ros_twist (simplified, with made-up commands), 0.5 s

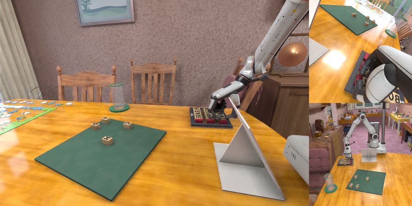R 311 -356 30, -2 17 -98, 100 5 -1, 6, tips 24 47 155, 25 86 157, 9 62 105, -14 57 94, -31 57 83. Base. Camera 470 361 376, 23 -91 -35, -97 -23 -4

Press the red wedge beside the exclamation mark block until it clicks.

twist: {linear: {x: -0.001, y: -0.001, z: -0.011}, angular: {x: 0.00, y: 0.00, z: 0.00}}
gripper: {position: 0.019}
thumb: {thumb_x: 0.000, thumb_y: -0.017, thumb_z: 0.000}
index: {index_x: -0.002, index_y: 0.019, index_z: -0.002}
middle: {middle_x: 0.000, middle_y: 0.000, middle_z: 0.000}
ring: {ring_x: 0.000, ring_y: 0.000, ring_z: 0.000}
little: {little_x: 0.001, little_y: -0.002, little_z: 0.002}
cmd_vel: {linear: {x: 0.000, y: 0.000}, angular: {z: 0.000}}
